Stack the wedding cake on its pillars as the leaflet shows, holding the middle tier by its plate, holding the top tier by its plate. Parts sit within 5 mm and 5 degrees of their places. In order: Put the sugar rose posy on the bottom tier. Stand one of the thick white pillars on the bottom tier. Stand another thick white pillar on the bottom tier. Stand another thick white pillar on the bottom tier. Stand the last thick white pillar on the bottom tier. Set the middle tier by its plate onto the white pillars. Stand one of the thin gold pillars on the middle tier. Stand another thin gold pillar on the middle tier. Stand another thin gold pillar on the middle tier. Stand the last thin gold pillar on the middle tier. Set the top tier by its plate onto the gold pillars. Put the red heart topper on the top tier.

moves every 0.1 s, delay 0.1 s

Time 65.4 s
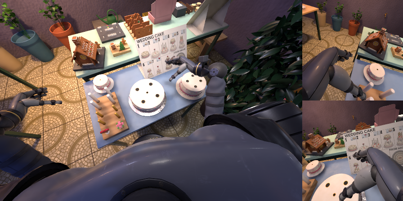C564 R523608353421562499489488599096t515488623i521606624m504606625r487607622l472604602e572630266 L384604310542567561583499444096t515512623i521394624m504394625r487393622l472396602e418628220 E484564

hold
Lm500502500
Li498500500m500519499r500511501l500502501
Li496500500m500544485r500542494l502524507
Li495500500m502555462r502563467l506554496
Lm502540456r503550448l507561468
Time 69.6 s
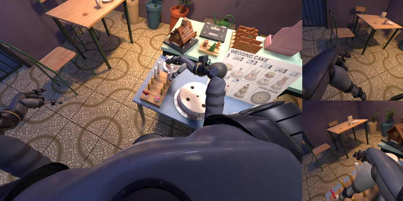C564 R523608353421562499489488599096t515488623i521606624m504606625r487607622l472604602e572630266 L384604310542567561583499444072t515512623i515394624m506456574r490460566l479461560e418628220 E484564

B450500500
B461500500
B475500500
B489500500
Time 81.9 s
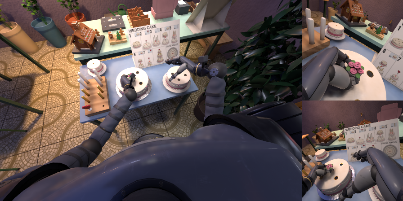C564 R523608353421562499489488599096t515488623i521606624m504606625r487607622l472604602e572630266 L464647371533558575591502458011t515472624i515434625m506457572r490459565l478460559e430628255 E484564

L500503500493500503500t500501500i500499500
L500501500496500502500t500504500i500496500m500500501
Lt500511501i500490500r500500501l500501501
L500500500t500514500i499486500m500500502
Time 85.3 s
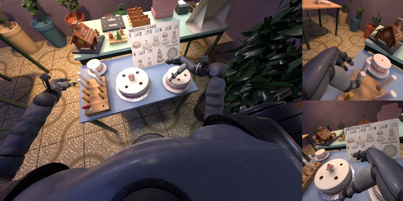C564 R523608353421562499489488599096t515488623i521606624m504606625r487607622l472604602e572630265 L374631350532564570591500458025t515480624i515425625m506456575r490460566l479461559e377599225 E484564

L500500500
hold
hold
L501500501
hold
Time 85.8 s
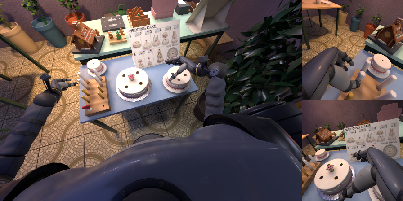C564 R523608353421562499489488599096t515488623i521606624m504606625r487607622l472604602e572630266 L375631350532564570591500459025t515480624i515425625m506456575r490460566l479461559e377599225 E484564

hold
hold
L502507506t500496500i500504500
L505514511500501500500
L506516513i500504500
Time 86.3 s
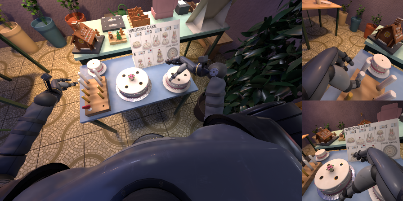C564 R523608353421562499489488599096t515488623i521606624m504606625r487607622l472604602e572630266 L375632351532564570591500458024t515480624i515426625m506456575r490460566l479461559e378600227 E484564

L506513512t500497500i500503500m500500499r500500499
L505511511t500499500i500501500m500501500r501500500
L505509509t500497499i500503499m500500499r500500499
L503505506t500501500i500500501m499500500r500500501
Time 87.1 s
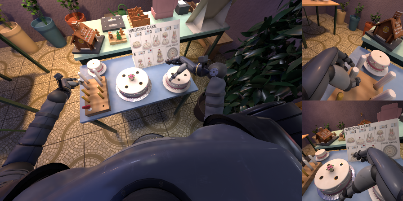C564 R523608353421562499489488599096t515488623i521606624m504606625r487607622l472604602e572630266 L378640358532564569591500458018t515476624i515430626m506457574r490460566l479461559e383606233 E484564

Lt500496500
Lt500496500i500504500
Li500504500
Lt500499500i500502500
Lt500497499i501503499m500500499r500500499
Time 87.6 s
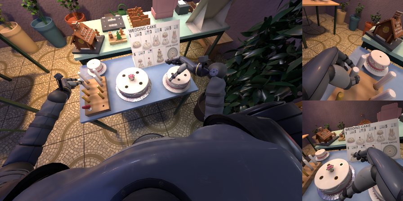C564 R523608353421562499489488599096t515488623i521606624m504606625r487607622l472604602e572630266 L378640358532564570591500458010t516471624i515437626m506457575r490460566l479461559e383606233 E484564

Lt500494498i501506498m500500497r500500497l500500498
Ll501500497
Lt500493499i500506499m500500497r500500497
Lm500500497r500500497l501499497
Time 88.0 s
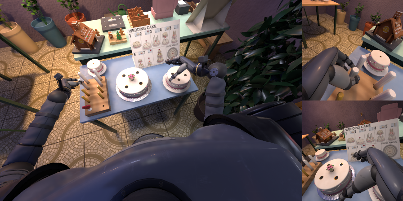C564 R523608353421562499489488599096t515488623i521606624m504606625r487607622l472604602e572630266 L378640358532564570591500458009t515471624i516438625m506456572r490460564l479461557e383606233 E484564

Lm500500497r500500497
Li501507498m500500497r500500497l500500498
L500498500m500500497r500500497l500500498
L500485500e492491500
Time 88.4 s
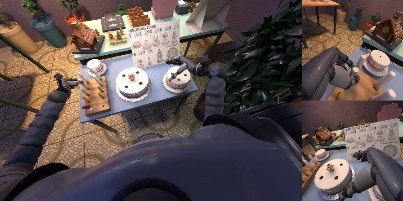C564 R523608353421562499489488599096t515488623i521606624m504606625r487607622l472604602e572630266 L378640358532564570591500458009t515471624i515438625m507456568r490460560l479461554e383606233 E484564

L500470500t501493498i501506498m500500497r500499498l500499499
L500460500
L500455500
L500450500m500499499r499499499l500499499
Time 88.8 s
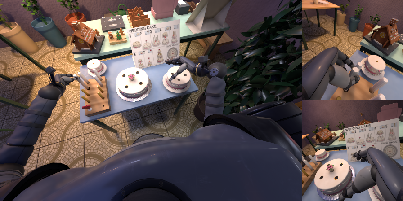C564 R523608353421562499489488599096t515488623i521606624m504606625r487607622l472604602e572630266 L378627358532564570591500458008t515470624i515438625m507456565r490459558l479460553e379602233 E484564

L501446500e484477506
L504445501
L509447503
L523458508500502500500
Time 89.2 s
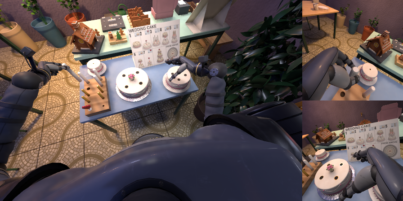C564 R523608353421562499489488599096t515488623i521606624m504606625r487607622l472604602e572630266 L379604358532564570591500458009t515470624i515438625m507455564r490458557l478459552e373593236 E484564

L538471513500504500500
L548488516499505500500e512508531
L552500517500505500500e516512530
L552508516500505500500e520515528
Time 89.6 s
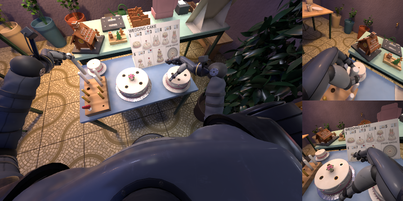C564 R523608353421562499489488599096t515488623i521606624m504606625r487607622l472604602e572630266 L393594363535565568589500454009t515470624i515438625m507455564r490458557l478459552e375593247 E484564

L552510516500505500500e523516528
L552510517500505499500e524515528
L552511517500504499500e526514527
L552512516500504500500e527512526
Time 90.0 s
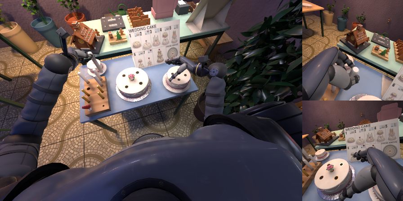C564 R523608353421562499489488599096t515488623i521606624m504606625r487607622l472604602e572629266 L419598371541564564585499447009t515470624i515438625m507455564r490458557l478459552e384600259 E484564

L552511516501505500500e529511525
L552511516501505500500e530510524
L551511516500505500500e531508524
L551511517500504500500e532506524
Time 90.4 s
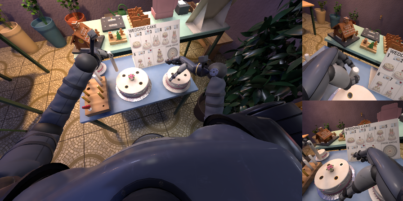C564 R523608353421562499489488599096t515488623i521606624m504606625r487607622l472604602e572630266 L441603378545564562581500441009t515470624i515438625m507455564r490458557l478459552e397605270 E484564

L552511517500504500500e533504522
L551513516500505500500e533503520
L547516514500504500500e532503516
L534520510500503500500
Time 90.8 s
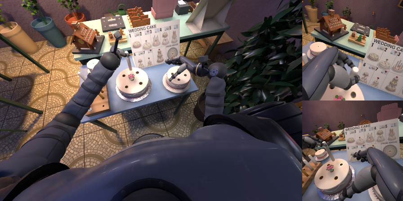C564 R523608353421562499489488599096t515488623i521606624m504606625r487607622l472604602e572629266 L463609385549564558577500436009t515470624i515438625m507455564r490458557l478459552e411607280 E484564

L519522506
L507515502
hold
L500500499
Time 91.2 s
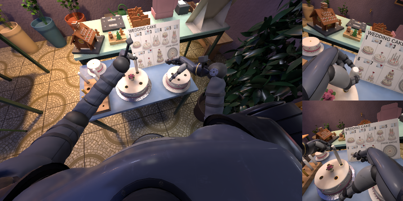C564 R523608353421562499489488599096t515488623i521606624m504606625r487607622l472604602e572630265 L471616387550564558575500434009t515470624i515438625m507455564r490458557l478459552e418609282 E484564

hold
hold
hold
hold
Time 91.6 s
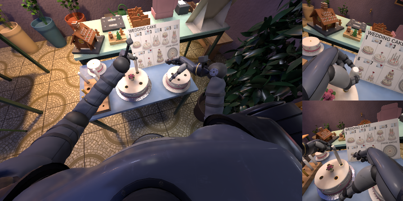C564 R523608353421562499489488599096t515488623i521606624m504606625r487607622l472604602e572630265 L471616387550564558576500434009t515470624i515438625m507455564r490458557l478459552e418609282 E484564

L499499499
hold
hold
L500500500
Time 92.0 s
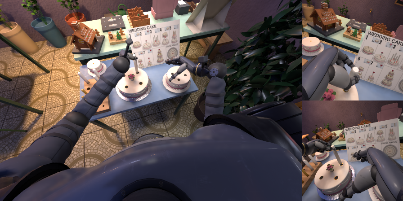C564 R523608353421562499489488599096t515488623i521606624m504606625r487607622l472604602e572630265 L471616387550564558576500434009t515470624i515438625m507455564r490458557l478459552e418609282 E484564

hold
L501503500
L501508501
L501513501
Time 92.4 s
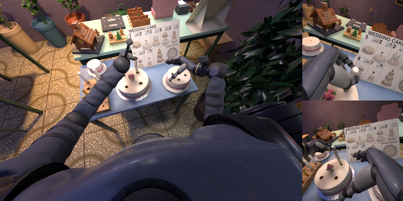C564 R523608353421562499489488599096t515488623i521606624m504606625r487607622l472604602e572630266 L471617387550564558576500434009t515470624i515438625m507455564r490458557l478459552e418609281 E484564

L501514500
L500517499
L499523499e499505494
L500527499
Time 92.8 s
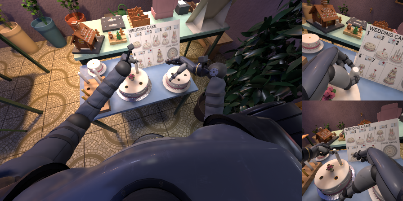C564 R523608353421562499489488599096t515488623i521606624m504606625r487607622l472604602e572630266 L471624387550564557575500434009t515470624i515438625m507455564r490458557l478459552e419611280 E484564

L499526500
L500518500t500497499i500503499
L500508499t499500500i500501500
Lt500501500i500499500
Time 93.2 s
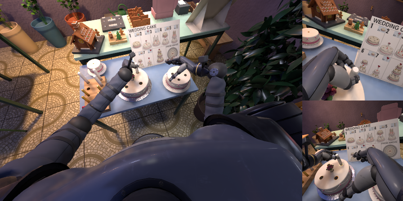C564 R523608353421562499489488599096t515488623i521606624m504606625r487607622l472604602e572630266 L471633387550564558575500434010t515471624i515437625m507455564r490458557l478459552e420613277 E484564

L500500500t500503500i500497500
Lt501504500i500496500
Lt500504500i500495500m500500502r500500502l500500502
Li500496500m500501505r500502503
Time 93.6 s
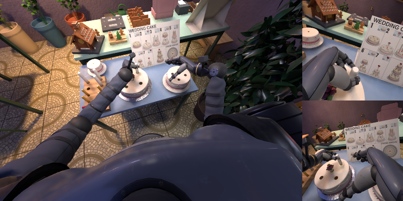C564 R523608353421562499489488599096t515488623i521606624m504606625r487607622l472604602e572630266 L471633387550564558576500434015t515474624i515434625m507455564r490458557l478459552e421613277 E484564

Lm500500504r500501506l501503503
Lm500502505l501502503
Lm500501504r500500504l500501502
Lm500501504l500500502
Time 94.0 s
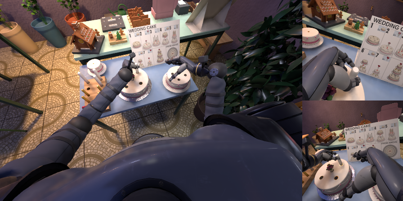C564 R523608353421562499489488599096t515488623i521606624m504606625r487607622l472604602e572630266 L471633387550564558576500434018t515476624i515431625m507456569r490460563l479461556e421613277 E484564

Lr500500502
Lm499499502l501500502
hold
Lr500500501l500500502
L496495496t500505500i500495500l500500501
L491485490
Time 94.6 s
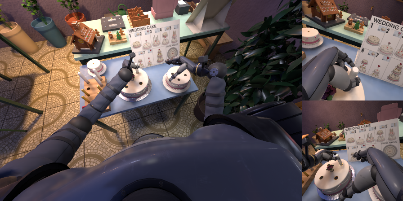C564 R523608353421562499489488599096t515488623i521606624m504606625r487607622l472604602e572630266 L471633387550564558576500434018t515476624i515430625m506456574r490460566l479461559e421613277 E484564

L483480485
L475482482e473497487
L466488481500499500500e468496483
L458494481500498500500e467497478
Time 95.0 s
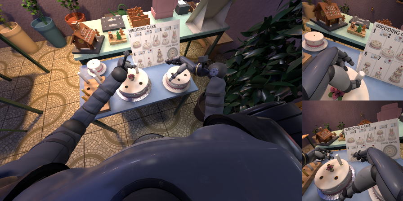C564 R523608353421562499489488599096t515488623i521606624m504606625r487607622l472604602e572630266 L464626381550564558576500435025t515481624i516426625m506456574r490460566l478461559e413613273 E484564

L453498482500497500500e467496474
L452500482500497500500e467494472
L452500482500497500500e468492471
L452501482500498500500e469490471
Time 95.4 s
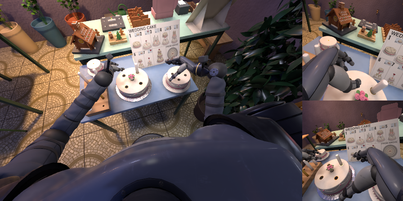C564 R523608353421562499489488599096t515488623i521606624m504606625r487607622l472604602e572630266 L445625373548564560578500438025t515481624i516425625m506456574r490460566l478461559e399611263 E484564

L452501482500498500500e470488470
L451500482500497500500e472486470
L452500482500497500500e474484470
L452500482500497500500e475482471
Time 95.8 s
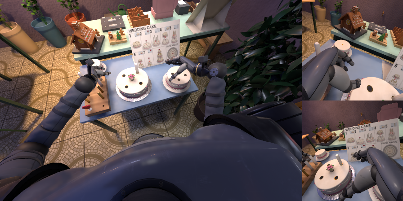C564 R523608353421562499489488599096t515488623i521606624m504606625r487607622l472604602e572630266 L424625366545564562581500441025t515481624i516425625m506456574r490460566l478461559e386606250 E484564

L452502482500497500500e478481471
L452505483500497500500e481481473
L462510490
L478516498500498500500
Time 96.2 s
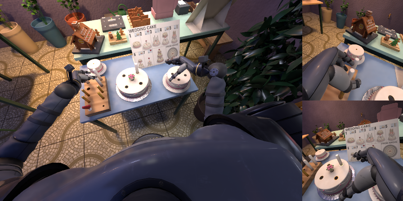C564 R523608353421562499489488599096t515488623i521606624m504606625r487607622l472604602e572630266 L403626358543564564583500444025t515481624i516425625m506456574r490460566l478461559e376598238 E484564

L492516503
L499509503
hold
hold
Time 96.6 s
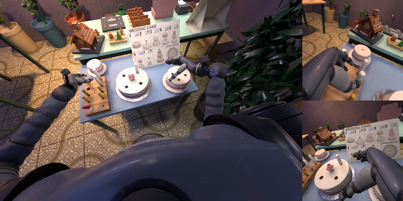C564 R523608353421562499489488599096t515488623i521606624m504606625r487607622l472604602e572630265 L397631358542564564584500446025t515481624i516425625m506456574r490460566l478461559e376599236 E484564

hold
L504506505t500498500i499501500
L507513511t500494499i500505499m500500499r500500498l501500499
L508516513t500496500i500503500m501500500r501500500l501500500
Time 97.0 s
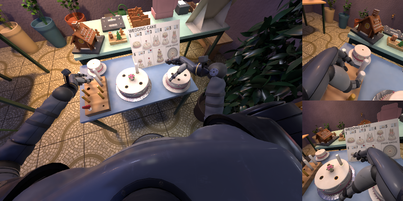C564 R523608353421562499489488599096t515488623i521606624m504606625r487607622l472604602e572630266 L398632359542564564584500446025t515481624i515426625m506456574r490460566l478461559e377600237 E484564

L507514512i500502500r501500500
L507511510t500495499i500506499m500500498r500500498l500499499
L506509508t500500501i500501500m500500501r499500500l500500501
L504505505t500496499i500504499m500500499r499500499l500500499
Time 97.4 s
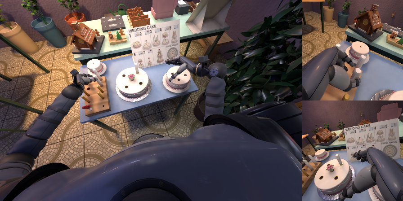C564 R523608353421562499489488599096t515488623i521606624m504606625r487607622l472604602e572630266 L401638364542564564584500446018t515476624i515430625m507456573r491460565l479461559e382604241 E484564

Lt500501500i500499500m500500501r500500501l500500501
Lt500501500i500499500m500500501r500500501
Lt500499501i500501501l500500501
Lt500497501
Lt500496500i500503500
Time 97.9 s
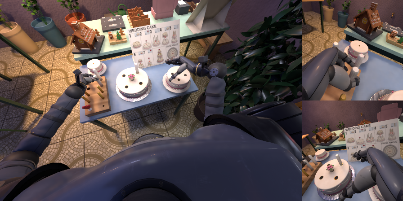C564 R523608353421562499489488599096t515488623i521606624m504606625r487607622l472604602e572630266 L402640365542564564584500446016t515475624i515431625m507457574r490460566l479461559e383606243 E484564

Lt500495500i500505500
Lt500495500
Li500504500
Lt500499499i500502499
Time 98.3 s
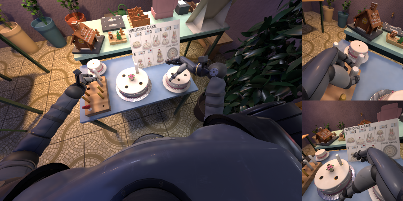C564 R523608353421562499489488599096t515488623i521606624m504606625r487607622l472604602e572630266 L402640365542564564584500446009t515470625i515435626m507457574r490460566l479461560e383606243 E484564

Lt500495498i500506498m500500498r500500498l500500499
Lt501493498i501507498m500500497r500500497l501500497
L500500500m500500497
Lm500500497r500500497l501499497
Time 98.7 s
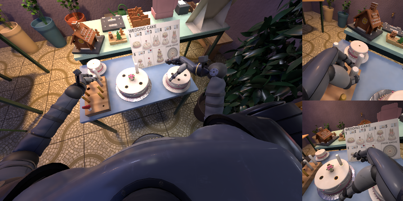C564 R523608353421562499489488599096t515488623i521606624m504606625r487607622l472604602e572630266 L402640365541564564584500446008t515469624i515436625m507456573r490460564l479461558e383606243 E484564

Lm500500497r500500497
Lt500494498m500500497l500500498
L500497500m500500497r500500497l500500498
L500485500
